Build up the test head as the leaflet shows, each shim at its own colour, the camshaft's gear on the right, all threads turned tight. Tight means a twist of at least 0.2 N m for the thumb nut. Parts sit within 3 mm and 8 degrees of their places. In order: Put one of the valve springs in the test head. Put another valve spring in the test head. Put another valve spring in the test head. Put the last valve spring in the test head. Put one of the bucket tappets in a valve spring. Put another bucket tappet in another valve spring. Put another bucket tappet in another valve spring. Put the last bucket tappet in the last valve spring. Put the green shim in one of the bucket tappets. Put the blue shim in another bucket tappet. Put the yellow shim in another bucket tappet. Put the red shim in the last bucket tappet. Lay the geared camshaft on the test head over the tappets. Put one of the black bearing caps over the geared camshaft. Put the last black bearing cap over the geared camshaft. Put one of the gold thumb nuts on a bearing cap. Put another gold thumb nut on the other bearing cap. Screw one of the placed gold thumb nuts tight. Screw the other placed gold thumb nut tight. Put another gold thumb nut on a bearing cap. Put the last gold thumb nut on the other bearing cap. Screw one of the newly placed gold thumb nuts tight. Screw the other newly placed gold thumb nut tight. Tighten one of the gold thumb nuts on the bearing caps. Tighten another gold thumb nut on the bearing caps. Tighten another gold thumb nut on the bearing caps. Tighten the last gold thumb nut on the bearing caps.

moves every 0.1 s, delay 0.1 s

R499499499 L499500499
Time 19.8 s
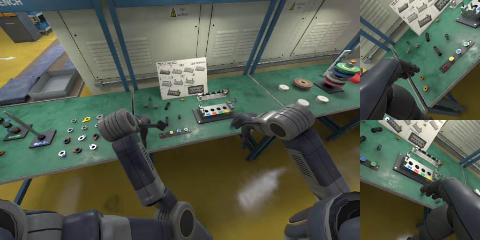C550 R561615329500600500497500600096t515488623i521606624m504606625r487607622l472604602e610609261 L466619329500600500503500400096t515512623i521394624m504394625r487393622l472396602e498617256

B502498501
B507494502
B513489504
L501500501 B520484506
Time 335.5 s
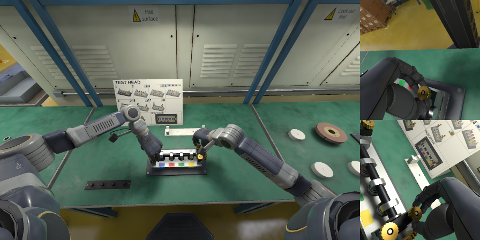C550 R526650335500600500459500591016t511530624i524564626m506560624r490542556l478542551e596620266 L469651319501600501444500583016t519470624i524435626m506442623r490457556l478458551e403584295

R495499496500547499500t509511497i498493498m500499500r500501500 L496499496500547501500t497480493i497513496m500504498e534488528
R493499496500526500500t502501500i501500500m500503501r500499500 L495499497500526501500t497496499i499502499m500498500r500501500
Rt501498500i501503500m500505501 Lt495501500i501499500m500496501
Rt503497500i501504500m500506501 Lt495502500i501498500m500495501
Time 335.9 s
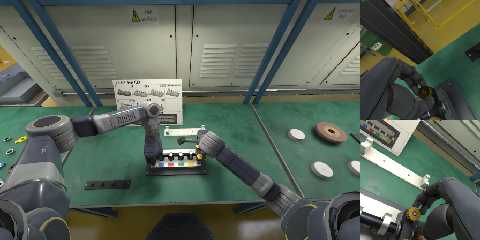C550 R526650335499600501512499599016t508530624i524563626m506559624r490542556l478542551e585626268 L469651318500600500494500600018t524471624i523434626m505443623r490457556l478458551e411581302

Rt503497500i500505500m500505500 Lt496503500i500496500m501496500
Rt503495500i500507500m500507500r500500502l500499501 Lt497504500i500495500m501494500r500500501l500501501
Rt504495500i500505500m500507500r500499504 L500500500500500500500t495504500m501492501r500501502
Rt503497500i500502500m500505501r499501505l501498505 Lt496502500m500493501r500502506l501502505
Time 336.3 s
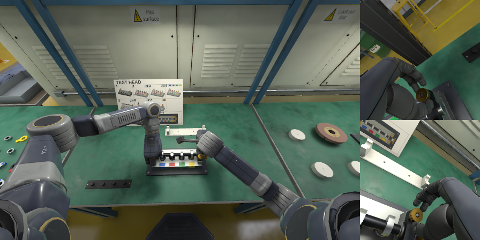C550 R525650335499600500512500599029t512524624i524570625m506567624r490541557l478541552e585626269 L468651319500600500494500600028t519476624i523430626m506435624r490458556l478459551e412581303

Rt502500500r500499506l501499504 Lm500496501r500501504l501501503
Rm500500501 Lm500499501l501501505
Rr500499503l500500502 L500499499r500499504l500501504
R500493498t501500500r500500502 L500492499t499500500l500501504
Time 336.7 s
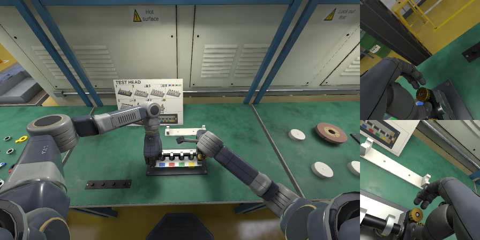C550 R525650335500600500512500599033t514523624i524571625m506571625r490540563l479540556e585626269 L468651319500600500494500600033t516477624i523429626m506429625r490459561l479460555e412581302

R500485499t501497501i499503500m500503500r500500502l500500502 L500484499t499498500i500503500m500502500r500501504
R504484499500497500500t501496501m500504500 L500485499500494500500t499496500i500504500m500504500
R511487499500495500500t500497500i500503500l500500502 L500491498500487500500t500499500i500501500m500501500
R522493499500491500500e520494486 L500496498500479500500t501493499i500504499m500504499e486501490
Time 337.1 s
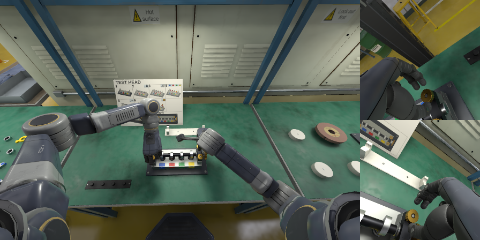C550 R527645335500600500509500600038t515520625i523573625m506574626r490540566l478539558e587624270 L468646319500600500488500599027t515475624i523432626m506432625r490460566l478461559e409579301

R533499499500486500500 L500497499500473500500t500500501i500501500m500501500e482502487
R543504498500483500500l501500501 L500497499500470500500t500495499i500504499m500503499
R547506498500481500500 L501497499500470500500t499501500i500499500m500500501
R549508499500480500500e533480463 L500496499500470500500t500501500i500499500e479504480
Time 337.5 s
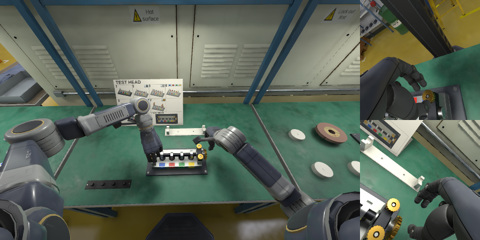C550 R542645335500600500488500599040t515520624i524574626m506574626r490540566l479539560e600621255 L468644318500600500450500587021t515471624i523435625m506434625r490460566l478461559e401581294

R549511499500480500500e532475468 L500497499501471500500e480502479
R547511499500481500500 L500498499501475500500
R544510499500482500500 L500499499500480499500
R535508499500485500500 L499499500500480499500m500500499
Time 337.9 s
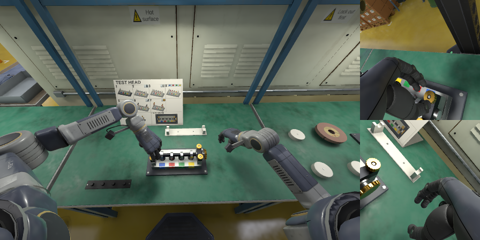C550 R560649335500600500463500593040t515520624i524574626m506574626r490540566l479539560e610613246 L468644319499600500422499563024t515473624i523434625m506434626r490460566l478461559e395583288

R525506499500489500500 L499501500500478500500e487501483
R513503499500493500500 L499502499500475500500
R504501499 L499502499500471500500
L500502498501470500500e486501476
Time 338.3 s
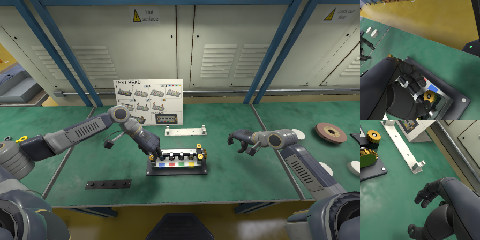C550 R572652335500600500447500585040t515520624i524574626m506574626r490540566l479539560e614607242 L468644319500600500404500528024t515473624i523433625m506434625r490460566l478461559e387584277

L500502498501470500500
L500502499500469500500
L500502499500469499500e490494483
L500502499500469499500
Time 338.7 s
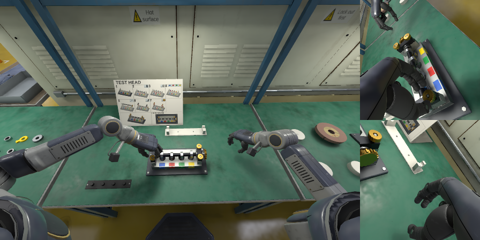C550 R572652335500600500447500585040t515520624i524574626m506574626r490540566l479539560e614607242 L468646319499600500402499482024t515473624i523433625m506434625r490460566l478461559e383583268

R500499499 L499503499500469500500
L500503499500469500500e499510488
L500502499500470500500
L500502499500470500500
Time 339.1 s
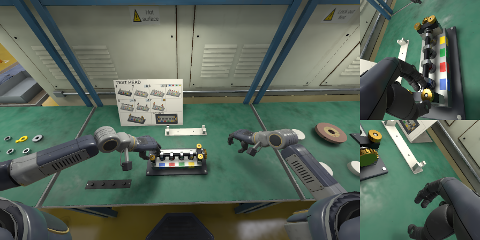C550 R572652335500600500447500585040t515520624i524574626m506574626r490540566l479539560e614607242 L468647319500600500416500445024t515473624i523433625m506434625r490460566l478461559e381584264

L500502500500471500500
L500501500501476500500
L499500501501482500500
L499500500500490501500
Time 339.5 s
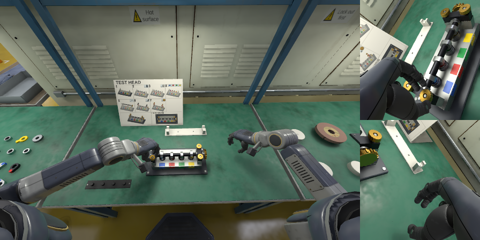C550 R572652335500600500447500585040t515520624i524574626m506574626r490540566l479539560e614607242 L469648319500600500448500415024t515473624i523433625m506434625r490460566l478461559e386600257

L499500499500496501500
hold
L500500499
Lt500498500i500502500m500502500
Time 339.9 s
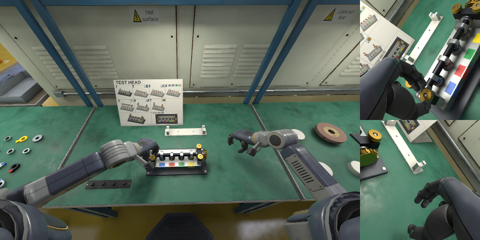C550 R572652335500600500447500585040t515520624i524574626m506574626r490540566l479539560e614607242 L468648319500600500453500412024t515473624i523434625m506434625r490460566l478461559e387601257

L500500499500501500500t500496500i500504500m500504500
Lt500496500i500504500m500504500
L499501499500501500500t500496500i500504500m500504500
L499501499500501500500t500497500i500504500m500503500
L500501499500502500500i500501500m500501500
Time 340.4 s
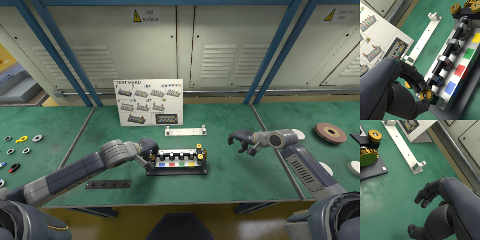C550 R572652335500600500447500585040t515520624i524574626m506574626r490540566l479539560e614607242 L468648319500600500452500412015t515468624i524438625m506438625r490460566l478461559e387601257

L500502499t501485495i499507498m500507497r500499498l500499499
L500505499500501500500t503472488i498513495m499513494r500500497l501500497
L500508499500501500500t504469485i498515494m499515492r500500497l501499497
L500511499500501500500t503472487i498512495m499514493r500500497
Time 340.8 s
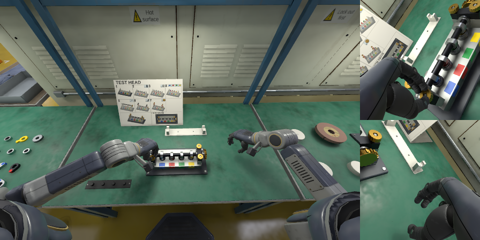C550 R572652335500600500447500585040t515520624i524574626m506574626r490540566l479539560e614607243 L468648320500600501450500413010t515465624i523442624m506439625r490460564l479461557e387601257

L499515499499502500500t503474488i498510495m499513493r500500497l501500498
L499516499499512501500t503477490i498509496m500512494r500500497l500500498
L499516499499524501500t503479491i499508497m500511495r500500497l500500498
L499516499498530501500t502478491i499509497r500500497l500500498
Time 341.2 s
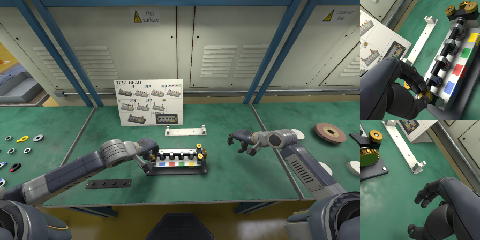C550 R572652336500600500447500585040t515520624i524574626m506574626r490540566l479539560e614608244 L468649320500600502440501420010t517465623i523441624m505439624r491460560l479460555e384593261

L499516498498532500500t501476490i499510497m500512495r500499497l500499498
L499516498499532501500t500474489i499511496m500512494l500499498
L499516498499532501500e504483520
L499516497499533501500m500510495r499499499l500499499
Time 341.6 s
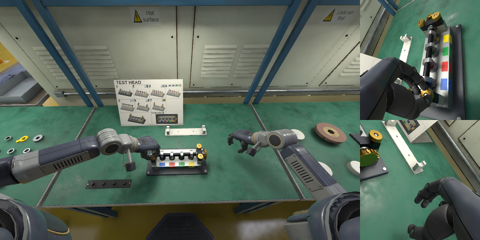C550 R572653336500600500447500585040t515520624i524574626m506574626r490540566l479539560e614608243 L469648320500600501411500454009t524466623i523442624m505442624r491459557l479459552e382576271

L499516496500533500500i499509497
L499515496500533500500
L498515495500533501500t491475490m501506496r500498499
L498515495500524501500e510510513
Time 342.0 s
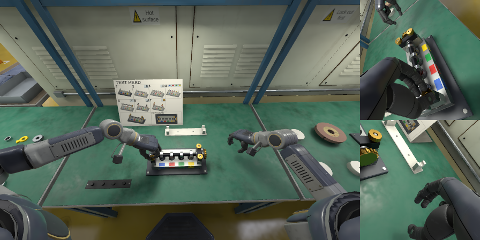C550 R572653336500600500447500585040t515520624i524574626m506574626r490540566l479539560e614607243 L469649321501600500400501499006t531465622i522442623m505447622r490458556l478458551e385580276

L497515495500511501500t488478492i500508498m500501499
Lt488479492m500498501
Lt488481493i500507499
L497514497t492482493
